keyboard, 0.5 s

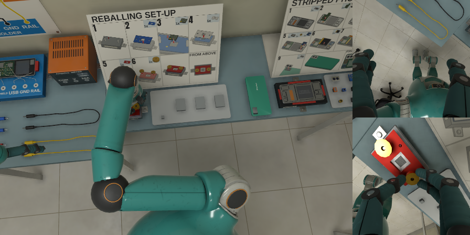R -145 932 315, -1 100 1, 53 0 85, 18, tips 0 -18 146, 12 16 148, -12 18 146. L -415 713 81, 0 100 0, 81 0 58, 126, tips 0 75 145, 12 -74 147, -12 -74 147. Base. Camera 987, 0 96 28, 100 0 0

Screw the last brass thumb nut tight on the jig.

R> a1 f1 w2 k1 e58 j1 x18 thumb 0 20 -12 index 0 -15 -8 middle 0 -15 -7
